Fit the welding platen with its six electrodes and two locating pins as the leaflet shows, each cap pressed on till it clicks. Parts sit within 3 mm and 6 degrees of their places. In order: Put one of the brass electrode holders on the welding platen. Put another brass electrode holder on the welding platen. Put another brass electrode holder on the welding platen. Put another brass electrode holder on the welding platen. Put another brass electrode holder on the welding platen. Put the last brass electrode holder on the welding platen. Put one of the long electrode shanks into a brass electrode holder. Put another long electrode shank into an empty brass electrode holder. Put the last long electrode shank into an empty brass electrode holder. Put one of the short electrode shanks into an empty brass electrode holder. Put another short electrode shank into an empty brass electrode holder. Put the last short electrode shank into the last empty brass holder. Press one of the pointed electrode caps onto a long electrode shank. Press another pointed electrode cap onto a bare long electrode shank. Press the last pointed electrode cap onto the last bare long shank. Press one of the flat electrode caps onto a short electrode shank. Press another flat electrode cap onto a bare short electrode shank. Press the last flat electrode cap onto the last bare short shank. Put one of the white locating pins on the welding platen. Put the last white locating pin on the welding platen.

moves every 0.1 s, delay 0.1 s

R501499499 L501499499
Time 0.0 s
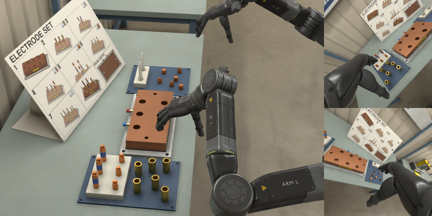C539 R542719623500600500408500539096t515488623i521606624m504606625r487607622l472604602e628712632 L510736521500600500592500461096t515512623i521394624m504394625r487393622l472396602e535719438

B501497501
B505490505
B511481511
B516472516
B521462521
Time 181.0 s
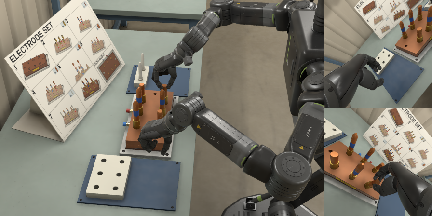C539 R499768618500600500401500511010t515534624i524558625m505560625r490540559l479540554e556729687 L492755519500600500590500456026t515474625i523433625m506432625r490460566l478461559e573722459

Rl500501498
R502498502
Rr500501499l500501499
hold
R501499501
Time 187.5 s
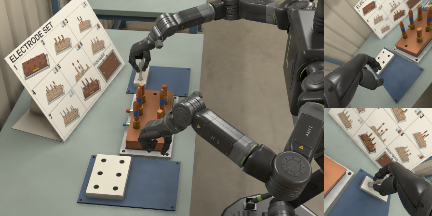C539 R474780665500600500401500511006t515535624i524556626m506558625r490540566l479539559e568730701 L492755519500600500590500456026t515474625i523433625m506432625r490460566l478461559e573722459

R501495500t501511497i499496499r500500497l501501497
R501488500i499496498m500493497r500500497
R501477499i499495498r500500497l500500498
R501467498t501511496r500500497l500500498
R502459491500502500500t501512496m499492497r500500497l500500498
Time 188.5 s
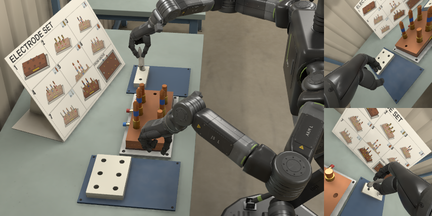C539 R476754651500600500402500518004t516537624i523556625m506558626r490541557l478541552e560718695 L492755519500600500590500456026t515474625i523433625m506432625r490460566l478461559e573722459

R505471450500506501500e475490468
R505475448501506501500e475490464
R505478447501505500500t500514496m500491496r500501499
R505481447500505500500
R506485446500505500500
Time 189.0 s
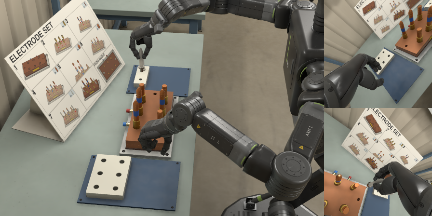C539 R478741624499600501404499527004t515537624i523556625m506558626r490542556l478542551e548712677 L492755519500600500590500456026t515474625i523433625m506432625r490460566l478461559e573722459

R506489445500506501500
R506493445500506501500e486483454
R506497445500505501500
R506503445500505500500
R506511446500505500500
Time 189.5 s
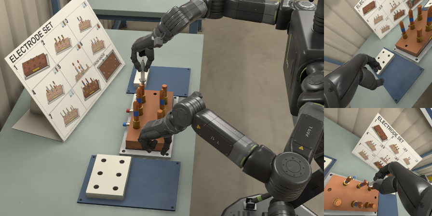C539 R480737595498600501407498536004t515537625i523556625m506558626r490542556l478542551e541706652 L492755519500600500590500456026t515474625i523433625m506432625r490460566l478461559e573722459

R505520449500505501500i499495498m500490495r500501500e497497449
R505529454500505501500e501494455
R504536464500504501500e502503462
R503542474e502516471
R503542482499501500500
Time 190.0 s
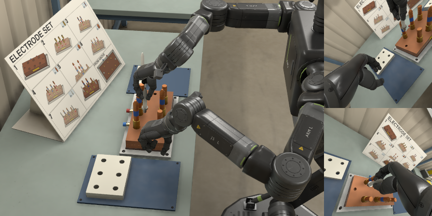C539 R482752572498600502410497544005t515537625i523556625m506558626r490543556l478542551e541707631 L492755519500600500590500456026t515474625i523433625m506432625r490460566l478461559e573722459

R502537487
R502527493e502521490
R502517501
R502509505500500501500
hold
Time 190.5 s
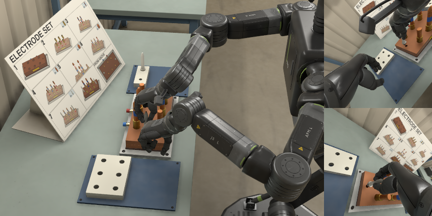C539 R483767568498600501410498544005t515537625i523556625m506558626r490543556l478542551e541716628 L492755519500600500590500456026t515474625i523433625m506432625r490460566l478461559e572722459

hold
hold
hold
Rt499514495m499489495
hold
hold
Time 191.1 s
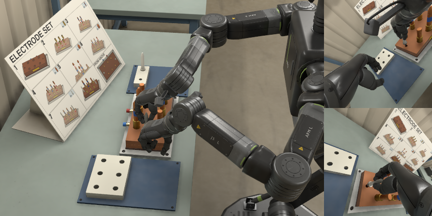C539 R483768568498600501410497544004t515537625i523556625m506558626r490543556l478542551e541716628 L492755519500600500590500456026t515474625i523433625m506432625r490460566l478461559e573722459

hold
R501499501501500499500
R500502501502500497500
R500504500502500497500
R501505500501500498500t499513495i500496499m500489494
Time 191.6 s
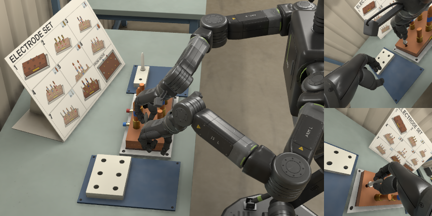C539 R482768568500600503410499544004t515537625i523556625m505558626r490543556l478542551e542716626 L492755519500600500590500456026t515474625i523433625m506432625r490460566l478461559e573722459

R502504500
R502504501
R501505501
R501505501
R501499501
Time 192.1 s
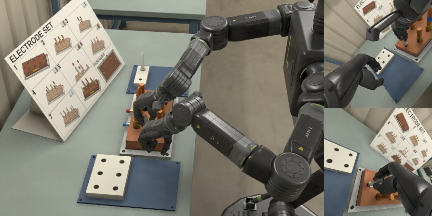C539 R482771568501600503410499544004t515537624i524555625m505557625r490543556l478542551e542717626 L492755519500600500590500456026t515474625i523433625m506432625r490460566l478461559e573722459

hold
hold
hold
hold
R502499501
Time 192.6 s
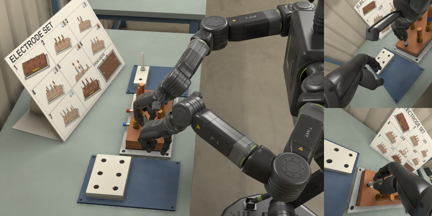C539 R482771568501600504410500544004t515537624i524555625m505557625r490543556l478542551e542717626 L492755519500600500590500456026t515474625i523433625m506432625r490460566l478461559e572722459

hold
R501496501
R501493501
R501491501
R502492501
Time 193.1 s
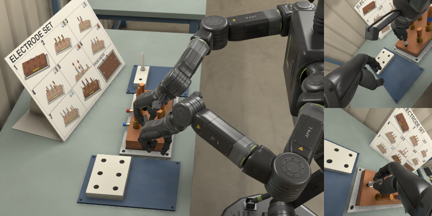C539 R482769568501600503410500544004t515537624i524555625m505557625r490543556l478542551e542716626 L492755519500600500590500456026t515474625i523433625m506432625r490460566l478461559e572722459

R502494501
hold
hold
hold
R501499501
R501501501499500501500
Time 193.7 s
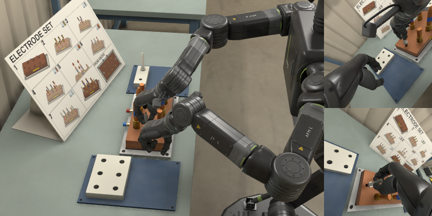C539 R482768568501600503410500544004t515537624i524555625m505557625r490543556l478542551e542715626 L492755519500600500590500456026t515474625i523433625m506432625r490460566l478461559e573722459

R501503501499500502500
R501505502499500502500
R502505501
R502505501
R501504501
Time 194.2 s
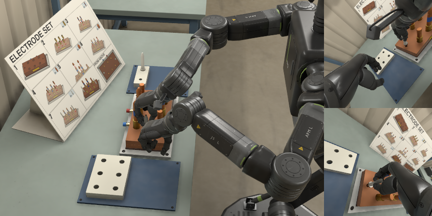C539 R483771568499600502410498544004t515537624i524555625m505557625r490543556l478542551e542717627 L492755519500600500590500456026t515474625i523433625m506432625r490460566l478461559e573722459

R501504501
R501504501
R501505501
R501504501t499509497i499498499m500492496
R502503501t500503499i500499500m500498499
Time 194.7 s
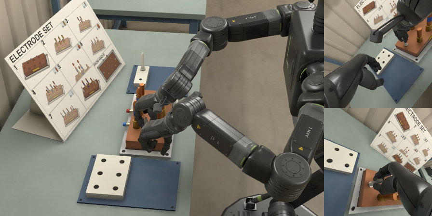C539 R482774568499600502410498544004t515537624i524555625m505557625r490543556l478542551e542719627 L492755519500600500590500456026t515474625i523433625m506432625r490460566l478461559e573722459

Rt500499500i500501500m500501500
Rt500499500i500501500m500501500
Rt500498500i500502500m500502500
Rt500498500i500503500m500502500
Rt500494500i500508500m500506500r500499502l500499501
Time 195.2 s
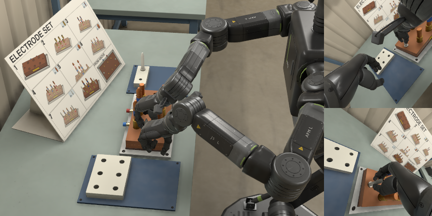C539 R483774568499600502410498544010t515534625i524557625m505560625r490543556l478542551e542719627 L492755519500600500590500456026t515474625i523433625m506432625r490460566l478461559e573722459

R501499501t500494500m501506500r500498503l500498504
Ri500506500m501504500r500497504l500499503
Rm501501500r500499506l501499505
R501495501r500500504
R501488501r500500502l500500503
